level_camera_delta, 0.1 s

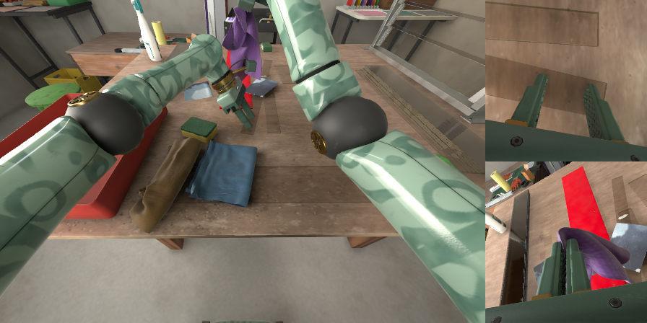R 4 59 555, -13 45 88, 96 27 0, 4. L 22 325 449, 54 84 -10, -19 0 -98, 41. Base. Head 0 50. Camera 347, 0 77 64, 100 0 0

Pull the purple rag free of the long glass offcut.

R500501501500500500502 L506502500500499500501
